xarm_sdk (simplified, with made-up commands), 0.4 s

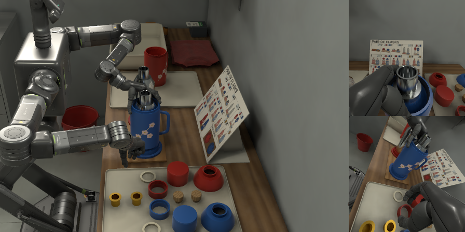R 325 -375 192, 0 0 -100, 43 90 0, 36, tips 15 21 124, 23 72 125, 6 72 125, -10 40 66, -22 39 60. L 394 -93 235, 32 -55 -77, -93 -34 -14, 96, tips 15 19 119, 21 -113 119, 4 -114 120, -13 -111 119, -28 -109 99. Base. Camera 341 -1527 1181, 10 82 -57, 99 -10 4
right.set_servo_cartesian([325.3, -375.2, 191.8, 179.9, 0.0, 154.6])
right.set_gripper_position(317)
right.move_thumb(15.0, 21.3, 124.3)
right.move_index(23.4, 72.2, 125.5)
right.move_middle(6.0, 71.9, 125.0)
right.move_ring(-9.8, 40.2, 65.6)
right.move_little(-21.6, 39.3, 59.5)
left.set_servo_cartesian([394.1, -93.0, 235.1, -169.5, -38.1, -76.2])
left.set_gripper_position(850)
left.move_thumb(15.1, 19.4, 118.9)
left.move_index(20.8, -112.8, 119.2)
left.move_middle(3.5, -114.5, 120.2)
left.move_ring(-12.8, -111.1, 119.4)
left.move_little(-27.9, -109.1, 99.0)
base.move(0.0, 0.0, 0.0)

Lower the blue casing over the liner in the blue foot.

right.set_servo_cartesian([325.5, -375.1, 191.5, 180.0, 0.0, 154.6])
right.set_gripper_position(320)
right.move_thumb(15.2, 20.7, 124.3)
right.move_index(23.4, 72.3, 125.5)
right.move_middle(6.0, 71.8, 125.0)
right.move_ring(-9.9, 40.2, 65.7)
right.move_little(-21.4, 39.2, 59.7)
left.set_servo_cartesian([394.8, -93.1, 232.2, -168.4, -38.8, -76.8])
left.move_thumb(12.3, -8.7, 124.9)
left.move_index(18.6, -97.6, 123.5)
left.move_middle(5.9, -103.1, 121.8)
left.move_ring(-10.8, -105.1, 121.5)
left.move_little(-27.9, -109.2, 99.2)
